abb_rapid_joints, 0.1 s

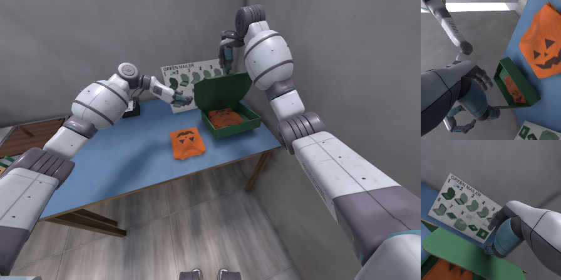R joints 85 12 -28 71 32 -83 6, 960 -79 1132, 7 2 -100, 94 32 8, 39, tips 22 29 153, 30 88 155, 6 88 155. L joints 73 39 -41 79 115 -72 -138, 828 141 1037, 61 -62 -49, 72 69 2, 61, tips 22 -17 153, 30 -99 154, 6 -99 154. Torso joints 494. Base. Head 0 50. Camera 183 0 1456, 64 0 -77, 0 -100 0
T_ROB_R: MoveAbsJ [84.6,11.6,-27.9,70.8,32.1,-83.0,6.2], vmax, fine, tool0;
T_ROB_R: g_MoveTo 38.7;
T_ROB_R: Set_thumb [21.6,28.8,152.7];
T_ROB_R: Set_index [29.7,87.7,154.8];
T_ROB_R: Set_middle [5.6,88.0,154.6];
T_ROB_L: MoveAbsJ [72.6,39.1,-41.1,79.5,115.3,-72.2,-137.9], vmax, fine, tool0;
T_ROB_L: g_MoveTo 61.4;
T_ROB_L: Set_thumb [21.6,-17.1,153.0];
T_ROB_L: Set_index [29.6,-98.8,154.5];
T_ROB_L: Set_middle [6.0,-98.9,154.2];
Set_torso [494.0];
Set_base [0.0,0.0,0.0];
Set_head [0.1,50.1];

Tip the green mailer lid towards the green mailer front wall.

T_ROB_R: MoveAbsJ [84.7,11.6,-27.9,70.7,32.0,-82.8,6.1], vmax, fine, tool0;
T_ROB_R: g_MoveTo 38.8;
T_ROB_R: Set_thumb [21.4,29.3,152.6];
T_ROB_R: Set_index [29.7,87.8,154.8];
T_ROB_R: Set_middle [5.6,88.2,154.7];
T_ROB_L: MoveAbsJ [72.6,39.0,-41.1,79.3,115.3,-72.2,-137.9], vmax, fine, tool0;
T_ROB_L: g_MoveTo 61.7;
T_ROB_L: Set_thumb [21.7,-16.8,153.0];
T_ROB_L: Set_index [29.6,-99.0,154.5];
